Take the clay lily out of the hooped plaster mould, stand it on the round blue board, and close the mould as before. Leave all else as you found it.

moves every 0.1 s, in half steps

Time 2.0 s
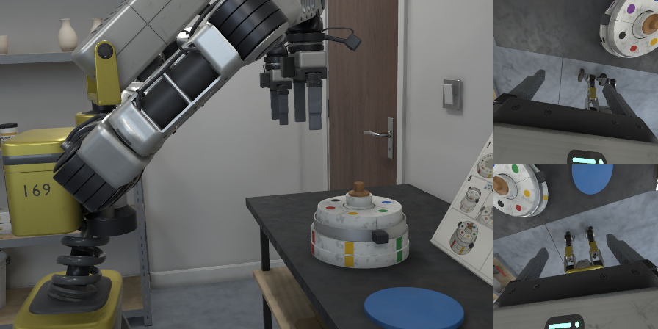C511 R530537503500600500511500401110e503494437 L523547602500600500511500401110e452499614

hold
B504500506
B513500520
L501502503 B524501538
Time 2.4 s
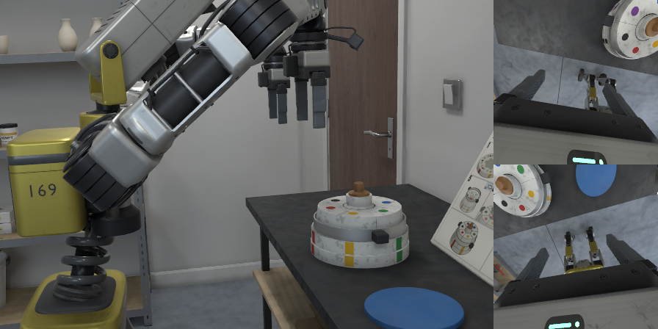C511 R532537508500600500515500401110e507494439 L522547606500600500515500401110e451499615

R505502504 B532502551
B535502555
L499500502 B532501551
B525501540
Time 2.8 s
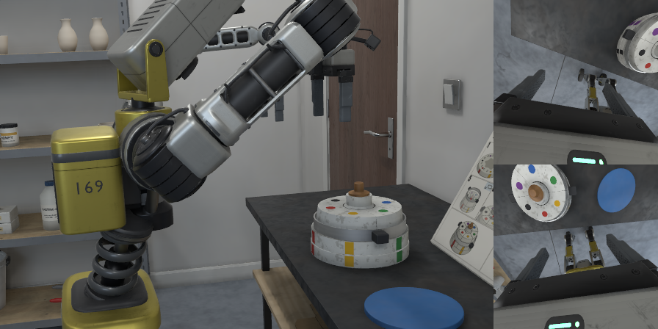C511 R545537528500600500531500405110e530494455 L518547623500600499531500405110e447499620

B514500522
L499498497
R498498495 L500498496
hold
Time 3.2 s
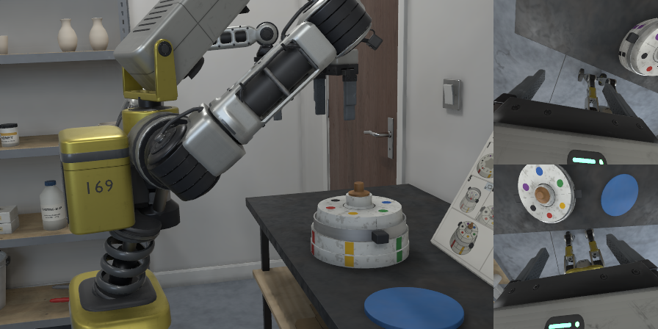C511 R546537530500600500533500406110e535494460 L517547625500600500533500406110e446499621

hold
hold
hold
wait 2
L499500504
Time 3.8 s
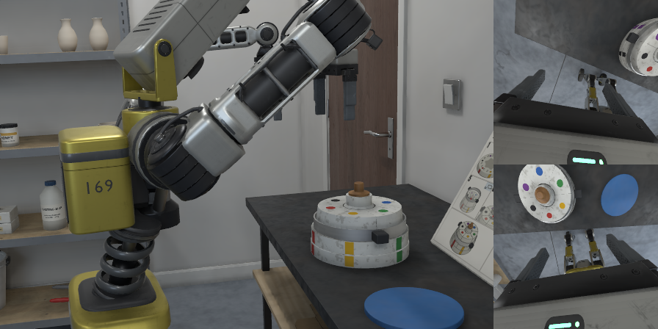C511 R546537530500600500533500406110e535494459 L517547625500600500533500406110e446499621

L493496506499498497500
L490494509498496495500
L487494512498494495500
L483494517498492495500e475504503
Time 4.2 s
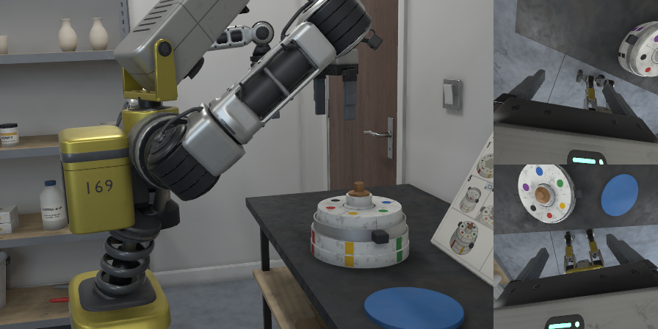C511 R546537530500600500533500406110e535494459 L515546627503600498536498407110e443500622

L480492518496492494500e471506504
L477492519493492491500e466512506
L474494522494490489500e460518508
L472494521492488488500e460522510
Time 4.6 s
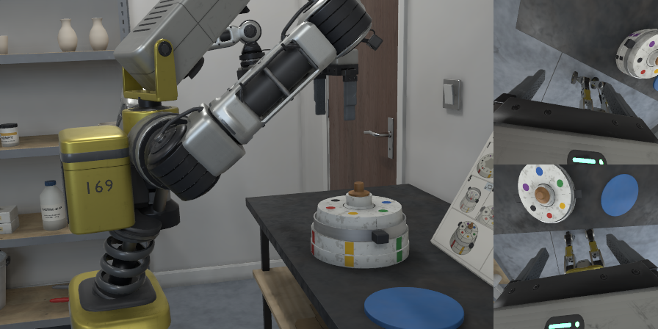C511 R546537530500600500533500406110e535494459 L510545631510599495541491409110e435503623

L472498521490490487500e460528510
L473500520490490487500e460532510
L474504516488490487500e460538510
L477506510484492485500e461544511
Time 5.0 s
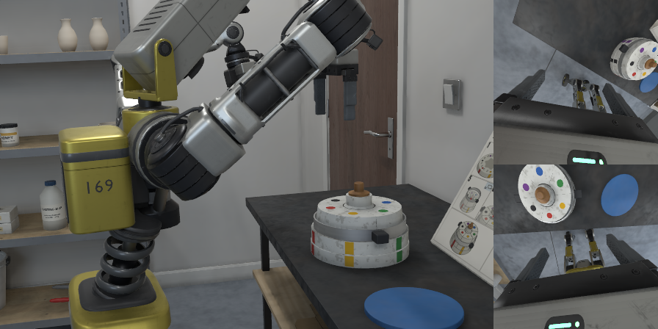C511 R546537530500600500533500406110e535494459 L504545636521597487547479414110e425510625

L482510508482494485500e465550512
L488512504483496483500e471554512
L495516496483498483500e478560513
L503516488481502484500e487560512
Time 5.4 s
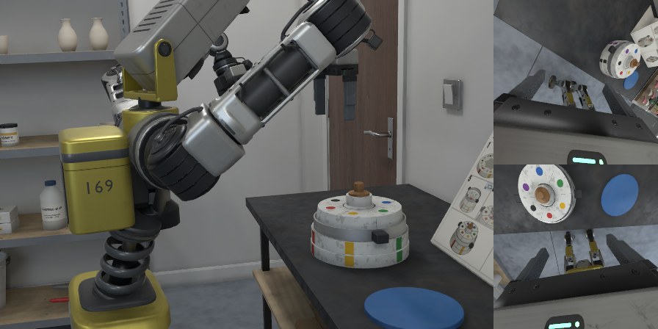C511 R546537530500600500533500406110e535494459 L502547636534591475546461420110e419523628

L512514481481506484500
L521512474481508482500
L531512465484512481500
L554530450488526476500e537572516
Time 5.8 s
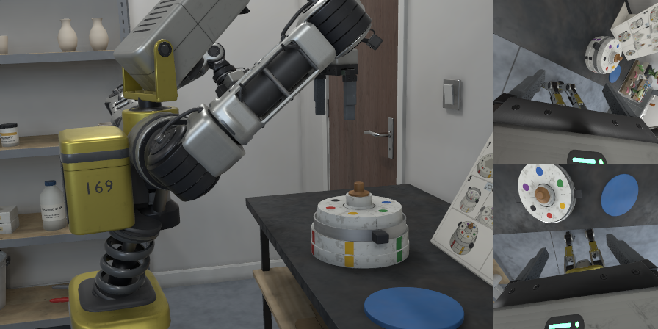C511 R546537530500600500533500406110e535494459 L506550630544581460534444424110e420537631

L578550432496544471500e562586518
L588556423502552468500e573574511
L576546433503550475500e571548506
L560542446505544483500e572532502
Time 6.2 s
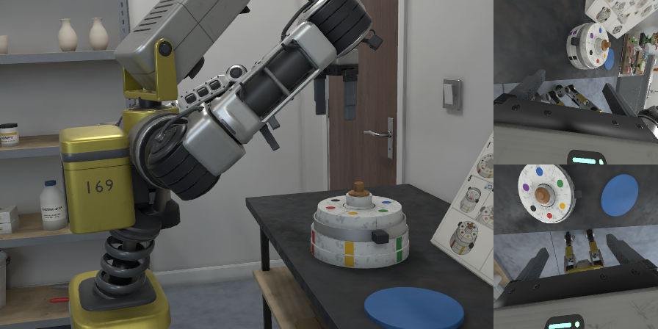C511 R546537530500600500533500406110e535494459 L523561615542571443493440420110e435552634

L556538451508542486500e575520499
L557534447510544487500e579508496
L555528442513544488500e578496494
L551524441518544488500e576486491
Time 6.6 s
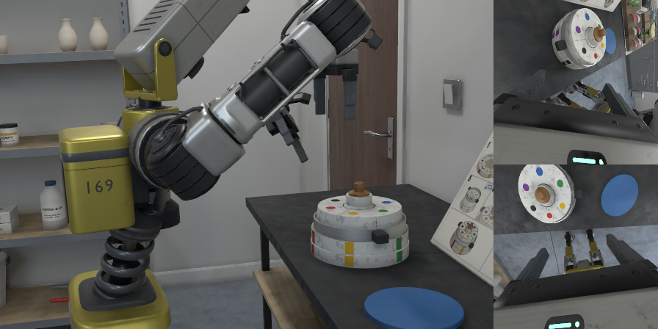C511 R546537530500600500533500406110e535494459 L536569603529572436460449424110e453555633

L547520441520544488500e573480488
L543516446521544489500e570472485
L538514453525542491500e567466481
L535510460527540491500e562458479
